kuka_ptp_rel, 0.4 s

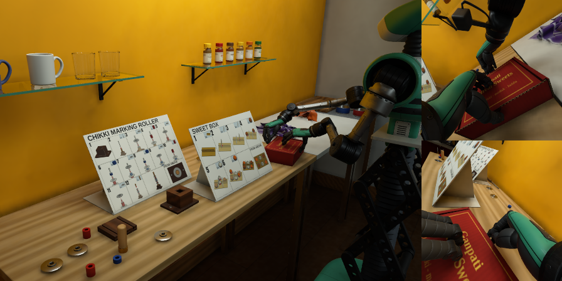R joints 53 13 -61 44 99 -43 -43, 582 11 62, -10 35 -93, 66 73 20, 0, tips 12 62 116, 21 49 125, 4 40 121, -13 47 122, -27 49 109. L joints 19 15 -60 99 -30 -72 77, 458 -9 65, 36 -2 -93, -92 -15 -35, 74, tips 15 -1 124, 21 -90 126, 4 -90 125, -12 -91 122, -27 -91 109. Torso joints 402. Base. Camera -255 1602 660, 58 -75 -32, -78 -62 3

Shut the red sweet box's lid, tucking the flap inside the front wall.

R: PTP_REL {A1 0.83, A2 -1.75, A3 0.64, A4 -3.30, A5 0.61, A6 -0.67, A7 -1.84}
L: PTP_REL {A1 -0.64, A2 0.28, A3 -0.26, A4 1.06, A5 -0.48, A6 -0.61, A7 0.07}
L: GRIP(47.1)
L: SET_thumb({thumb_x -0.7, thumb_y -1.8, thumb_z 0.1})
